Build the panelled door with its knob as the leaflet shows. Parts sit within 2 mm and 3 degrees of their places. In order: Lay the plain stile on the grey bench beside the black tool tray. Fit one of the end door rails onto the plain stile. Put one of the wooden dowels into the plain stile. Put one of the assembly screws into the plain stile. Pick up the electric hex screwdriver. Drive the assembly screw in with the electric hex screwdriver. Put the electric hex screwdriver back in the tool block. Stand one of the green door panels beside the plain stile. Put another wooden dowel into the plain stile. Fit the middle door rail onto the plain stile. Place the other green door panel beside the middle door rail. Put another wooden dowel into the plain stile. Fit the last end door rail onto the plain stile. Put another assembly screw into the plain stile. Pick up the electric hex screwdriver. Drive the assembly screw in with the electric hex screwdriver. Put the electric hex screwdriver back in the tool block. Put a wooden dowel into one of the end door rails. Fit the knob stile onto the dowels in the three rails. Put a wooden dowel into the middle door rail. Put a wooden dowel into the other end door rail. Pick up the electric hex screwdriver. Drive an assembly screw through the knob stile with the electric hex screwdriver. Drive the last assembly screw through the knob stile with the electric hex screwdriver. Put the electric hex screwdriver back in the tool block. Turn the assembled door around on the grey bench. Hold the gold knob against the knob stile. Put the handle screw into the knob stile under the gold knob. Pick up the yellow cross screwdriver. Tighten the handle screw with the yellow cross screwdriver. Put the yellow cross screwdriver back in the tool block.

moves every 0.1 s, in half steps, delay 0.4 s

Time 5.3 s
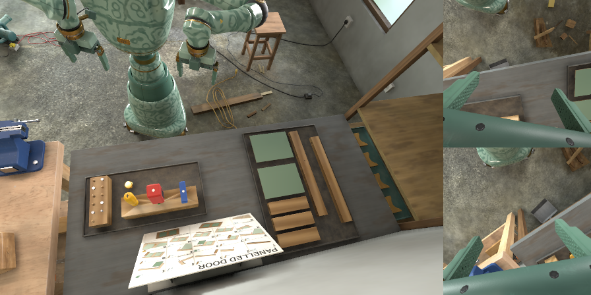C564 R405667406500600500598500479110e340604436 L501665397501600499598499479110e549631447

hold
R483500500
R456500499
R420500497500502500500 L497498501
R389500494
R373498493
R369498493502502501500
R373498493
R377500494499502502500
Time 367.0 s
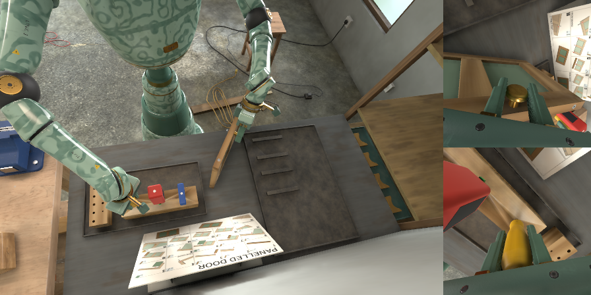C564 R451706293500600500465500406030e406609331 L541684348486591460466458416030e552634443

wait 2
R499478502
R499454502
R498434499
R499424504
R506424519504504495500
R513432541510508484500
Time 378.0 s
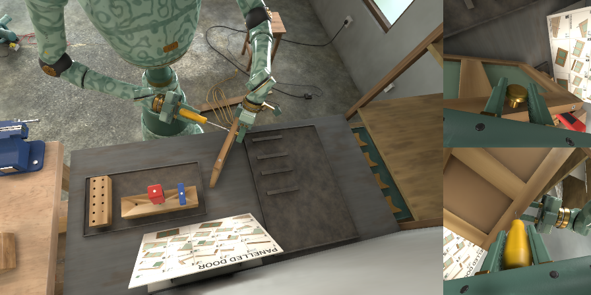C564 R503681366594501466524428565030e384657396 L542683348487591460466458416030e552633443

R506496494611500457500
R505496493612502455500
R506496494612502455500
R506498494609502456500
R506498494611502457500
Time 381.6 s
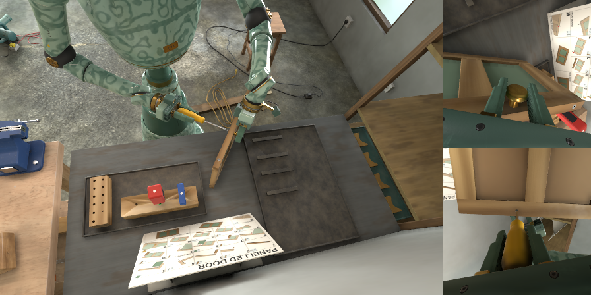C564 R501681366593501464533538586030e384658407 L541684348486591460466458416030e552634443

hold
hold
R500498500500500500500
hold
R500498500
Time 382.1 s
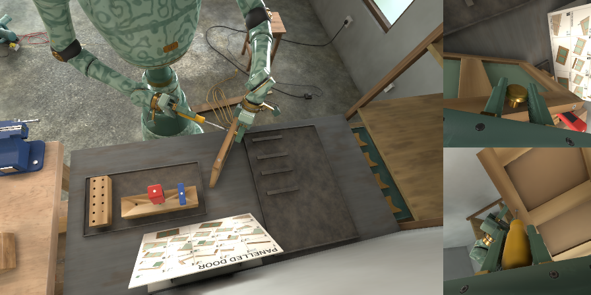C564 R501681366593501463508597523030e387658414 L541684348486591460466458416030e552634443

R510498497
R517498493506500496500
R515500495543500481500
R510498497584500466500
R504496499607500457500
R504496499610500454500e492500463
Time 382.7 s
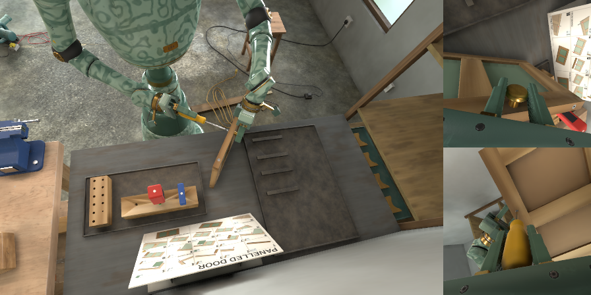C564 R502681366593501463508597522030e388658414 L541684348487591460466458416030e552634443

R504498499610498454500
R505498498610498454500
R505496498610498454500
R504496499609500456500
R504496499609500456500
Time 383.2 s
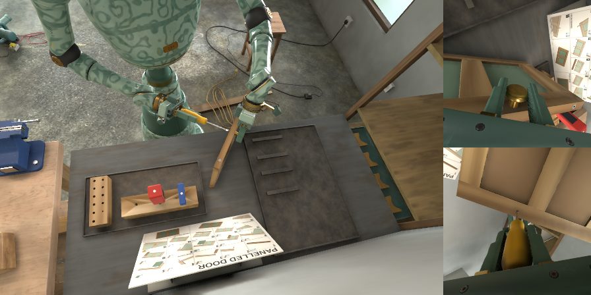C564 R503681366593501463532546582030e387659409 L541683348487591460466458416030e553633443

R506496500610498454500
R505496498610498454500
R505496498612498455500
R504494499612500455500
R506494500610500454500
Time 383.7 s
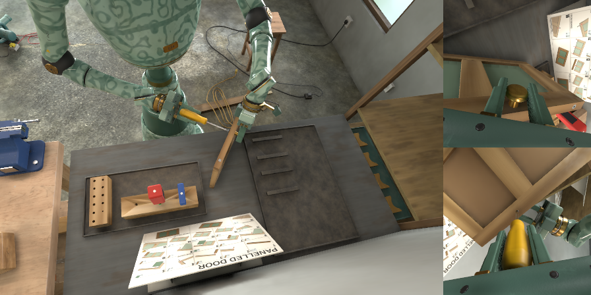C564 R503681366593501464530445578030e385658399 L541683348487591460466458416030e553634443

R506496500610500454500
R505496498610498454500
R505496498610498454500
R505496498610498454500
R505496498610498454500
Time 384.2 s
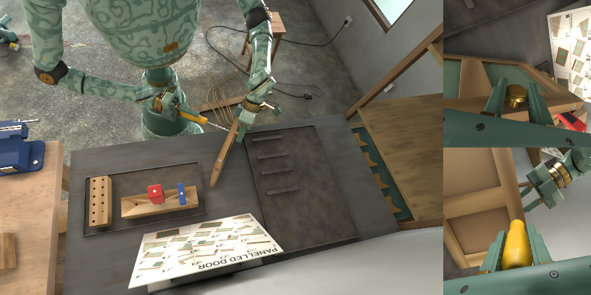C564 R503681366593500464497400492030e384656386 L541683348487591460466458416030e553633443

R505496498610498454500
R504496499610500454500
R504496499602498458500
R504496499567498473500
hold
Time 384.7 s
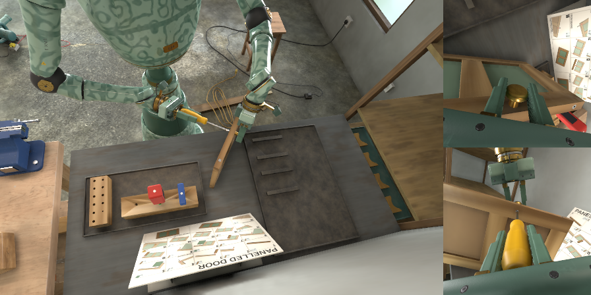C564 R503681365593499464466460415030e386653376 L541683348487591460466458416030e553633443

R506496500
hold
R504496499
R497496503
R489496507493498502500
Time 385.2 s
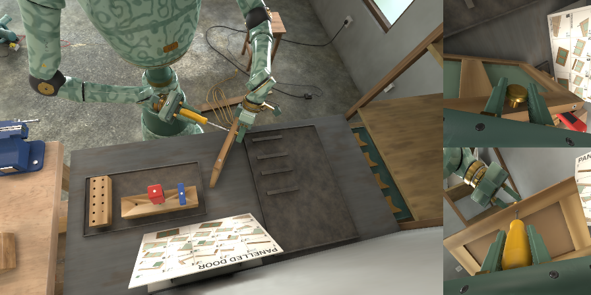C564 R503681365593500463464522410030e388652372 L541683348487591460465458416030e553633443

R489498507456500516500
R494498504416498532500
R499498502395498539500
R499500502392500542500
R499500502392502542500
R499500502392502542500
